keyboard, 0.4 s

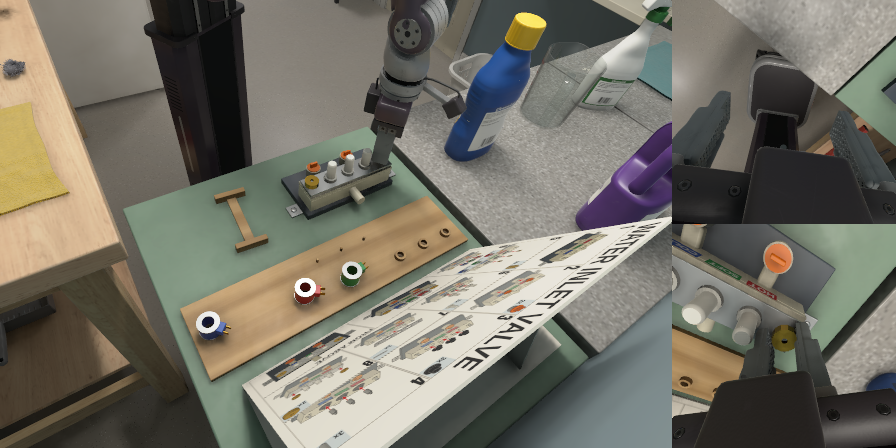R 135 464 523, 0 100 0, 29 0 96, 23. L 227 350 748, 0 100 0, -49 0 -87, 94. Base. Camera 536, 9 79 60, 99 -11 0

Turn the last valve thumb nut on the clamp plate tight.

R> z10
